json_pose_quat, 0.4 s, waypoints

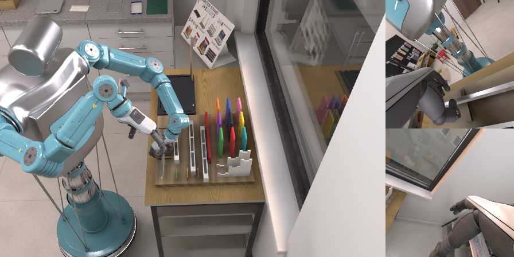R 539 -73 580, 0 0 -100, 100 0 0, 96, tips 15 -12 123, 21 106 124, 4 106 125. L 373 228 67, 8 -2 -100, 63 77 4, 13, tips 17 -27 107, 18 -67 108, 6 -43 74. Base. Camera 1011 -653 1466, -31 59 -75, 88 47 0
{"right": {"position": [0.539, -0.073, 0.580], "rotation": [0.000, -0.707, -0.707, -0.001], "gripper": 0.096, "thumb": [0.015, -0.012, 0.123], "index": [0.021, 0.106, 0.124], "middle": [0.004, 0.106, 0.125]}, "left": {"position": [0.373, 0.228, 0.067], "rotation": [0.042, 0.337, 0.941, 0.004], "gripper": 0.013, "thumb": [0.017, -0.027, 0.107], "index": [0.018, -0.067, 0.108], "middle": [0.006, -0.043, 0.074]}, "base": [0.000, 0.000, 0.000]}

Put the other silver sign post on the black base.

{"left": {"position": [0.354, 0.264, 0.050], "rotation": [0.022, 0.519, 0.855, -0.016], "gripper": 0.012, "thumb": [0.017, -0.028, 0.106], "index": [0.017, -0.067, 0.108], "middle": [0.006, -0.043, 0.073]}}
